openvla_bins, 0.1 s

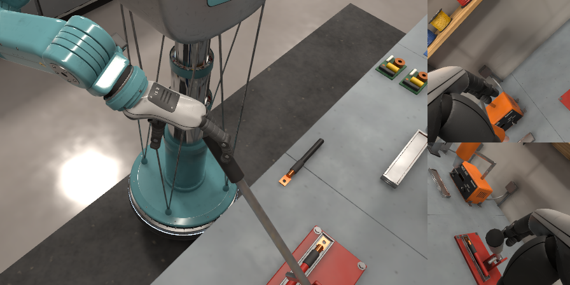R -38 7 631, 12 62 78, 97 10 -23, 96, tips 15 -12 123, 21 108 123, 4 106 125. L 229 -266 530, -9 58 81, -73 -59 34, 96, tips 15 12 123, 21 -106 124, 4 -106 125. Camera 794, 9 -58 -81

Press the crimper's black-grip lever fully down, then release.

120 131 144 128 128 128 255 128 128 128 128 127 128 128 128 128 128 128 128 128 128 128 255 128 128 128 128 128 128 128 128 128
